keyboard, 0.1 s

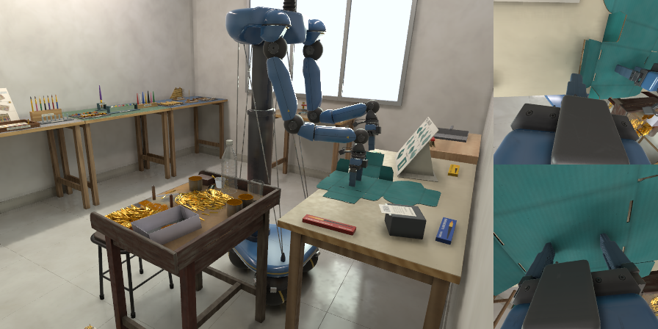R 545 582 1584, 0 100 0, -56 0 -83, 90. L 685 469 1799, -1 95 -32, -57 -27 -78, 0. Base. Camera 596, 1 30 95, 100 -2 0

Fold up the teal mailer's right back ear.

-
